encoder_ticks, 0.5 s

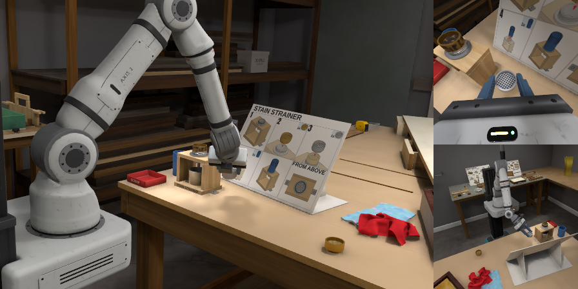R joints 13 34 122 115 37 28, 639 -11 98, 67 40 -62, 51 -86 0, 46. Torso joints 499. Camera -486 -833 506, 77 60 -23, 62 -78 5
2198,2435,3434,3360,2468,2367,46,499

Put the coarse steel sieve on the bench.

2234,2547,3414,3407,2524,2250,37,499
